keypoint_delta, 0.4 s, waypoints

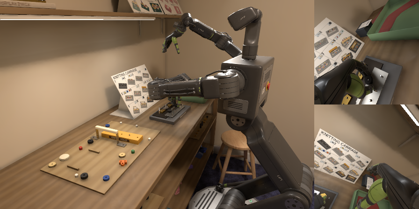R 89 189 1437, 0 100 0, -80 0 59, 96, tips 15 -12 123, 21 106 124, 4 106 125, -13 107 122, -28 104 102. L 120 520 1305, 1 100 0, 47 -1 -88, 29, tips 16 -25 124, 23 -68 125, 6 -69 125, -9 -40 61, -22 -39 57. Base. Camera 574, -1 37 93, 100 1 0

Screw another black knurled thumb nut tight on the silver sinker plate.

R501501501499500500499499500t500500500 L500500502529500534471500466t500500500i500500500m500501500r500500503l500500503 B500500500
